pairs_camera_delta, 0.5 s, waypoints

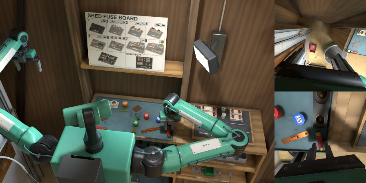R 179 203 1708, 2 72 69, 100 -6 4, 26. L -589 -124 1652, 2 72 69, 99 9 -12, 110. Base. Camera 1387, -2 -72 -69

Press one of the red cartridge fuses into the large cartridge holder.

R: position x=-2 y=+7 z=+7 rotation rx=-0.1 ry=-0.3 rz=-0.3 | L: position x=+0 y=+0 z=+0 | base forward=+0 left=+0 turn_left=+0.0
